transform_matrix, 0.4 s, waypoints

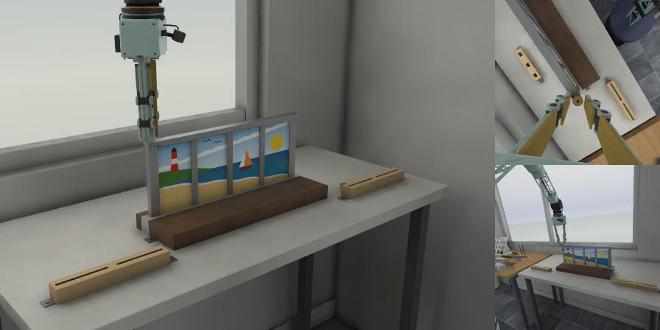R 887 234 249, 0 0 -100, -75 66 0, 37. Base. Camera -198 885 567, 72 -62 -31, -65 -76 1
matrix: -0.662 -0.750 -0.004 0.887 -0.750 0.662 -0.002 0.234 0.004 0.002 -1.000 0.249; gripper: 0.037
base: 0.000 0.000 0.000

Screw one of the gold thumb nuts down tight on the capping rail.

matrix: -0.065 -0.998 -0.002 0.887 -0.998 0.065 -0.004 0.235 0.004 0.002 -1.000 0.248
